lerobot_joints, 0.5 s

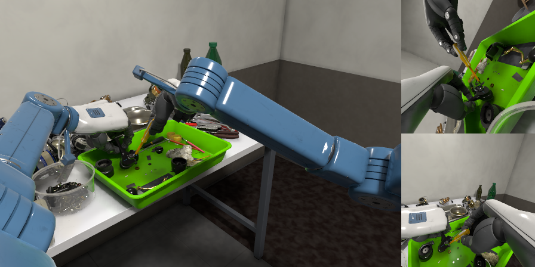R joints 36 28 -36 113 -5 -93 90, 826 -210 149, 51 17 -84, 63 -74 23, 0, tips 22 53 176, 33 81 178, 8 66 173, -14 61 80, -31 59 72. L joints 67 -1 -55 33 104 -54 -100, 959 -167 51, 39 -38 -84, 20 93 -32, 0, tips 25 -54 176, 25 -80 178, 9 -64 89, -14 -61 79, -31 -59 73. Torso joints 292. Camera 204 203 492, 66 -61 -44, -68 -74 0
{"right_j1.pos": 36.3, "right_j2.pos": 27.5, "right_j3.pos": -36.1, "right_j4.pos": 113.4, "right_j5.pos": -4.6, "right_j6.pos": -93.2, "right_j7.pos": 90.1, "right_grip.pos": 0, "right_thumb_x.pos": 22.0, "right_thumb_y.pos": 53.0, "right_thumb_z.pos": 176.2, "right_index_x.pos": 33.5, "right_index_y.pos": 81.4, "right_index_z.pos": 178.2, "right_middle_x.pos": 8.3, "right_middle_y.pos": 66.4, "right_middle_z.pos": 172.9, "right_ring_x.pos": -14.2, "right_ring_y.pos": 60.7, "right_ring_z.pos": 79.7, "right_little_x.pos": -31.1, "right_little_y.pos": 59.3, "right_little_z.pos": 72.3, "left_j1.pos": 66.6, "left_j2.pos": -1.1, "left_j3.pos": -54.5, "left_j4.pos": 33.0, "left_j5.pos": 104.1, "left_j6.pos": -53.9, "left_j7.pos": -100.4, "left_grip.pos": 0, "left_thumb_x.pos": 24.5, "left_thumb_y.pos": -53.6, "left_thumb_z.pos": 176.0, "left_index_x.pos": 25.1, "left_index_y.pos": -80.2, "left_index_z.pos": 177.5, "left_middle_x.pos": 9.4, "left_middle_y.pos": -64.5, "left_middle_z.pos": 89.4, "left_ring_x.pos": -14.3, "left_ring_y.pos": -60.8, "left_ring_z.pos": 79.4, "left_little_x.pos": -31.2, "left_little_y.pos": -59.4, "left_little_z.pos": 72.6, "t1.pos": 291.7}

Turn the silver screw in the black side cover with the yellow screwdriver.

{"right_j1.pos": 38.7, "right_j2.pos": 15.6, "right_j3.pos": -32.0, "right_j4.pos": 106.2, "right_j5.pos": -12.1, "right_j6.pos": -112.2, "right_j7.pos": 104.8, "right_grip.pos": 0, "right_thumb_x.pos": 30.6, "right_thumb_y.pos": 72.6, "right_thumb_z.pos": 169.7, "right_index_x.pos": 29.1, "right_index_y.pos": 60.8, "right_index_z.pos": 169.9, "right_middle_x.pos": 8.1, "right_middle_y.pos": 64.9, "right_middle_z.pos": 171.9, "right_ring_x.pos": -14.9, "right_ring_y.pos": 60.4, "right_ring_z.pos": 79.9, "right_little_x.pos": -30.5, "right_little_y.pos": 59.3, "right_little_z.pos": 72.3, "left_j1.pos": 66.4, "left_j2.pos": -1.4, "left_j3.pos": -54.8, "left_j4.pos": 32.7, "left_j5.pos": 103.9, "left_j6.pos": -53.7, "left_j7.pos": -100.4, "left_grip.pos": 0, "left_thumb_x.pos": 29.9, "left_thumb_y.pos": -76.7, "left_thumb_z.pos": 168.0, "left_index_x.pos": 27.7, "left_index_y.pos": -54.3, "left_index_z.pos": 166.4, "left_middle_x.pos": 9.4, "left_middle_y.pos": -64.5, "left_middle_z.pos": 89.4, "left_ring_x.pos": -14.8, "left_ring_y.pos": -60.7, "left_ring_z.pos": 79.2, "left_little_x.pos": -30.6, "left_little_y.pos": -59.3, "left_little_z.pos": 72.8, "t1.pos": 291.4}
